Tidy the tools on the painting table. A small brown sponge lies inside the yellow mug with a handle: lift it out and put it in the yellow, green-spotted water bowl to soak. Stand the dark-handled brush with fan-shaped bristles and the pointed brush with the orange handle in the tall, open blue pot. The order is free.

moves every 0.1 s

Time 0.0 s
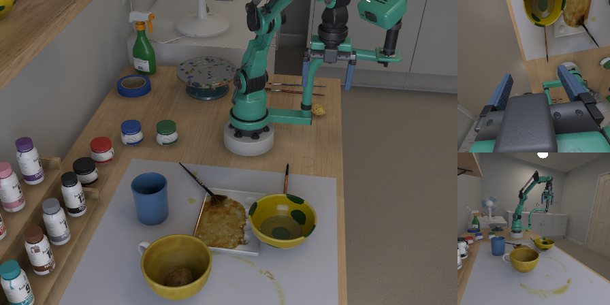C537 R549631480500600500401500516076

R500500500500500500460
R499504501501500500460
R498510503503500501460
R496520506505500502500
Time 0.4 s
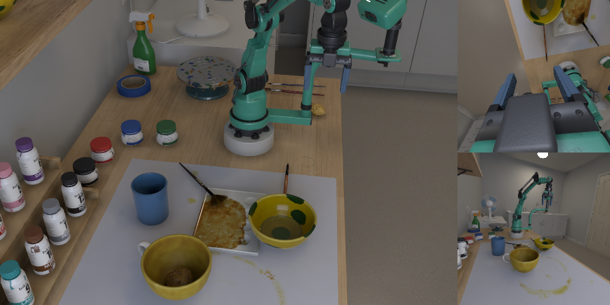C537 R549634481499600503401498515052

R494530509508499503467
R492538512510499504500
R491542513511500504500
R491544514510500503500
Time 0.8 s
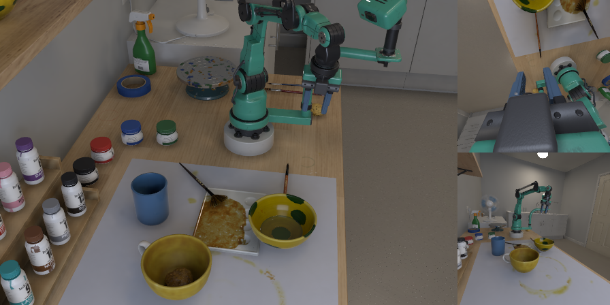C537 R545651486494598518401491514030

R491546514510500502500
R491546513508500501500
R492547513506500499500
R492547513502500497500
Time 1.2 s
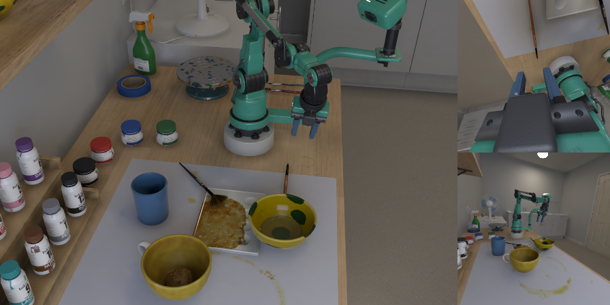C537 R542669491493596527401489513030

R491547513499500496500
R491546513495501496500
R491547513492501496500
R492543511492500497500
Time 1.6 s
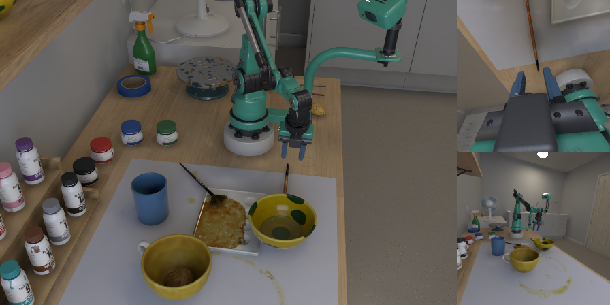C537 R537692498500598520401497514030

R493540509493500498500
R495530507494500498500
R497519504
R499511501
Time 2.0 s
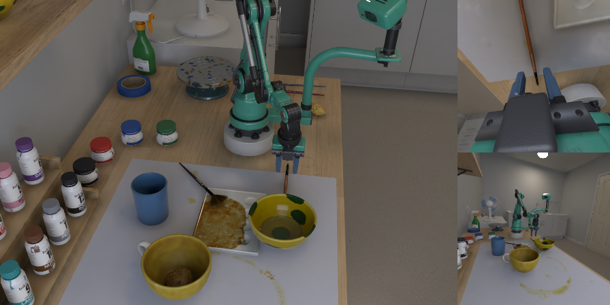C537 R536704500502599513401500514030

R500504500
hold
hold
R500501500
R500505500
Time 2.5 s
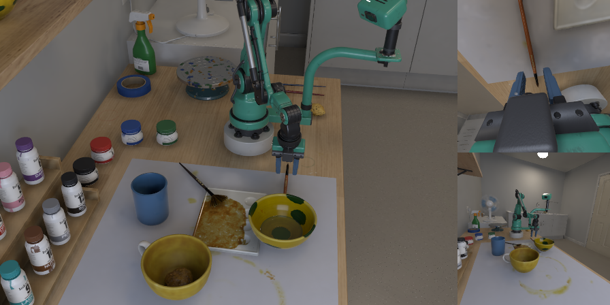C537 R536705500502599513401500514030

R500509500
R501516500500501500500
R501521500
R500518500
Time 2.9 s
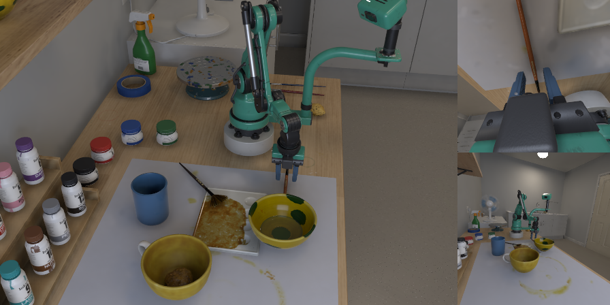C537 R536711500502599513401500515030

R500512500
R500506500
hold
hold
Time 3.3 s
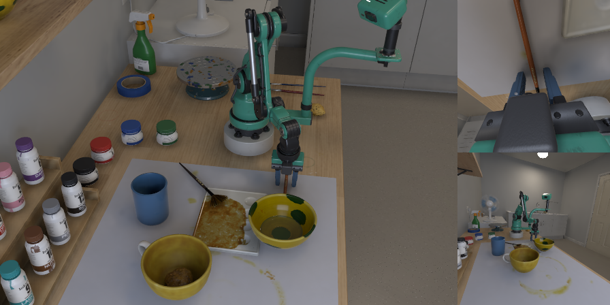C537 R536714500502599513401500515030

hold
R500500500500500500470
hold
hold
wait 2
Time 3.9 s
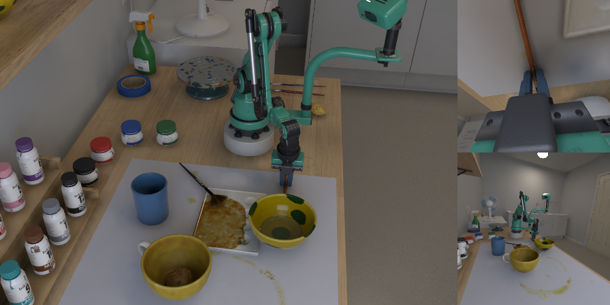C537 R536714500502599513401500515008

hold
R499497500
R497491502500500501500
R491484505500499502500
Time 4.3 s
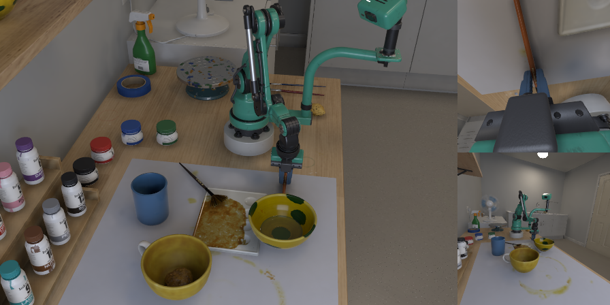C537 R535712501501599513401499515007

R482477507501496504500
R470475508504490507500
R459478507507484511500
R453481505510481512500
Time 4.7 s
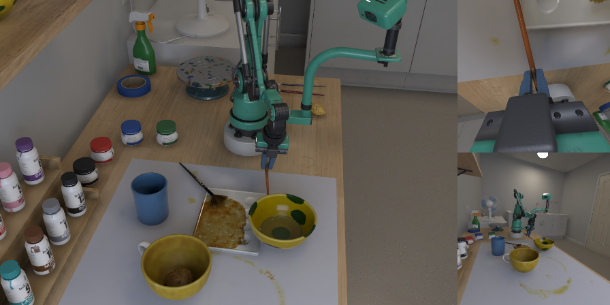C537 R520702504487597519401487497007

R451482502512478512500
R451480496512477512500
R454477489510477512500
R456474484509476512500
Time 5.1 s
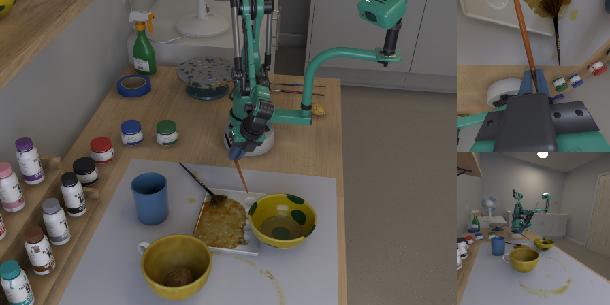C537 R502694502466590526409476466007

R456472480509475513500
R456471478509475514500
R458471476509475515500
R458472475511475516500
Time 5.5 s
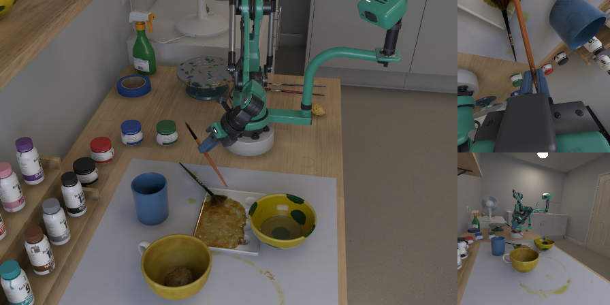C537 R481680491437575519439467429007

R458473475512476517500
R460473476513476517500
R461474475515476518500
R461476475516477519500
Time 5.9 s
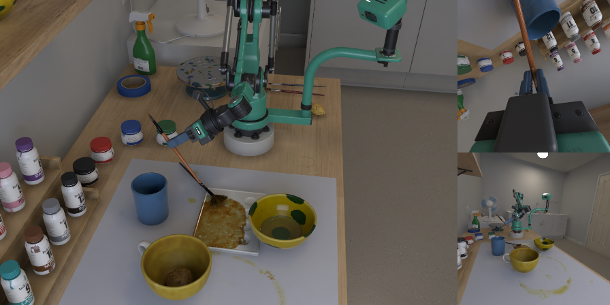C537 R464668481416553507475473407007

R460476475518477519500
R462479476519478518500
R464483477520479518500
R471491481516482515500
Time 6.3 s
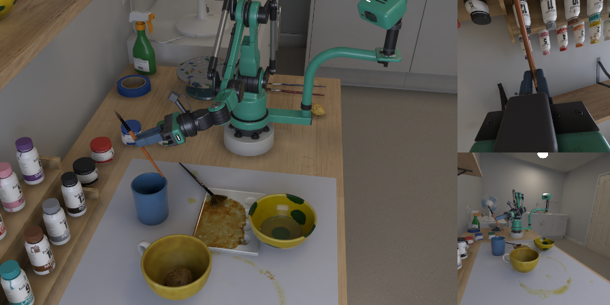C537 R448660472405530490510500400007

R481500487511488510500
R490504492506494506500
hold
hold
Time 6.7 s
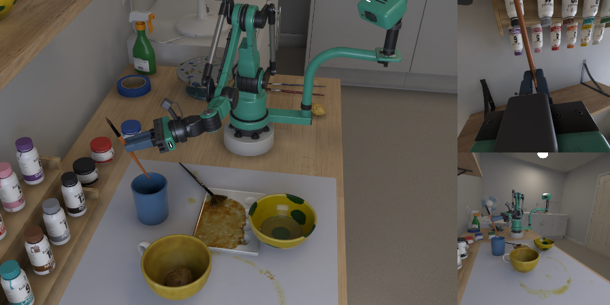C537 R444661469404524485518508402007

hold
R501506501
R502513502
R503522502
R504530503
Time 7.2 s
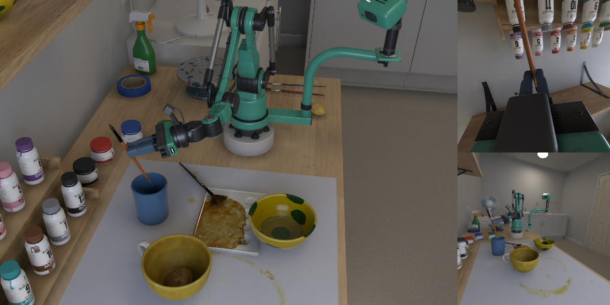C537 R444666469404523484518508402007

R505534504
R505535505
R504532504
R504526503
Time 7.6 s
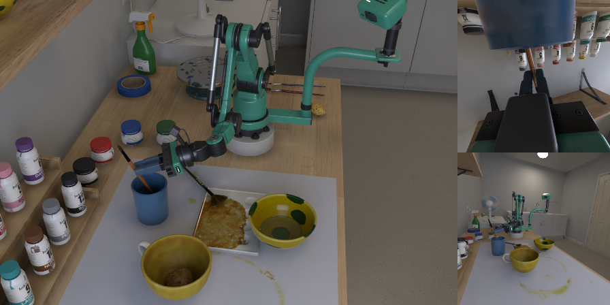C537 R446681471404523484518508402007

R503518503
R502512502
hold
R500502500500499500500
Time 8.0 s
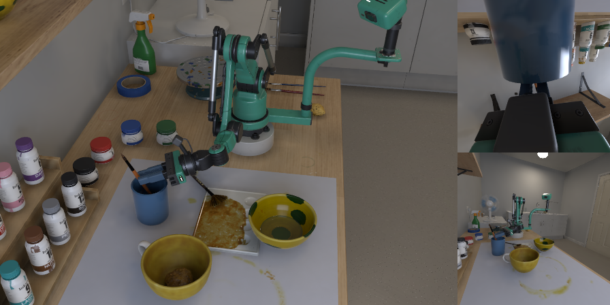C537 R447686472404524485518508402007

hold
hold
R500499500500500500517
hold
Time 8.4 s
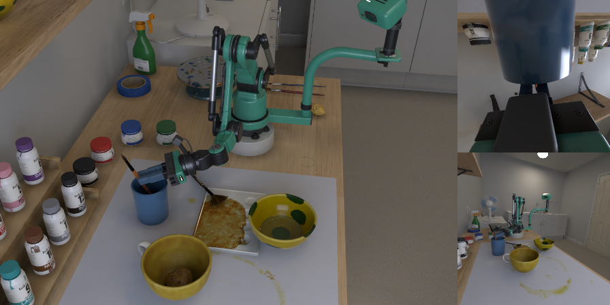C537 R447686472404524484519508402007

hold
hold
hold
hold
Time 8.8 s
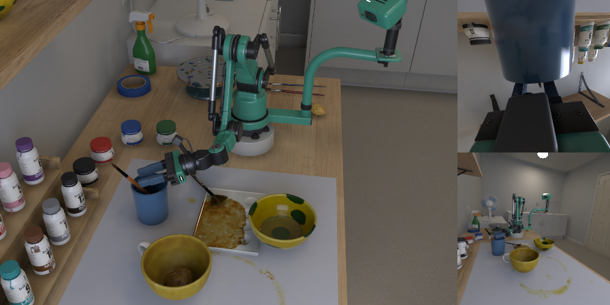C537 R447686472404524484519508402024

hold
hold
hold
R507496502499501499505
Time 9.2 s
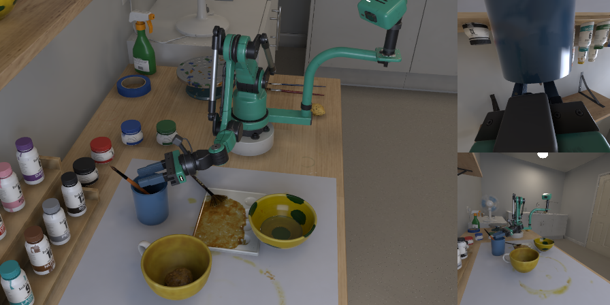C537 R448686472404524484518508402024

R516492505497504497500
R523492511493509491500
R526495517488515484500
R525500522486519480500
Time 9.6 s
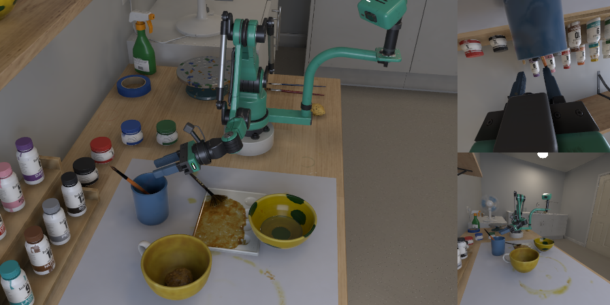C537 R458683478408539496502493400029

R523506524485522477500
R522512523487523475500
R523516523489524473500
R523520522489523472500
